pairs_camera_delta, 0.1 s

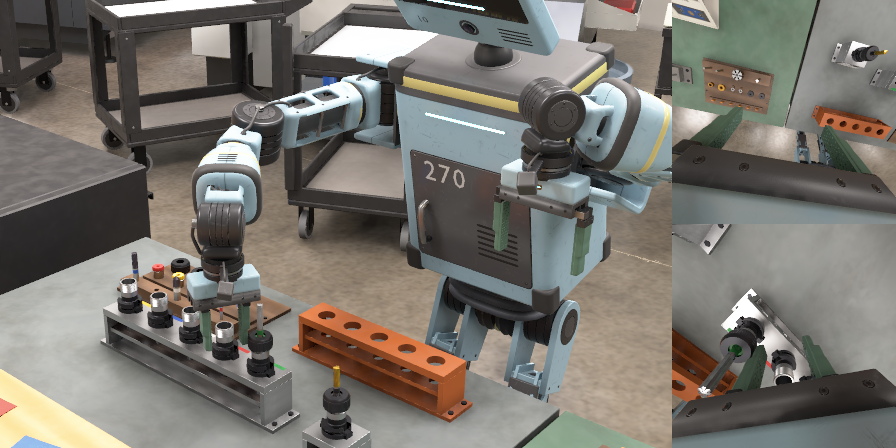R -183 191 1747, -1 92 40, -93 14 -34, 50. L 280 40 1458, 0 92 40, -76 -26 59, 110. Base. Camera 1021, 0 -92 -40

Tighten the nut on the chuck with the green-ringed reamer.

R: position x=+17 y=-6 z=+15 rotation rx=+0.3 ry=-0.1 rz=-0.3 grip=+1 | L: position x=+1 y=+1 z=+0 | base forward=+0 left=+0 turn_left=+0.0
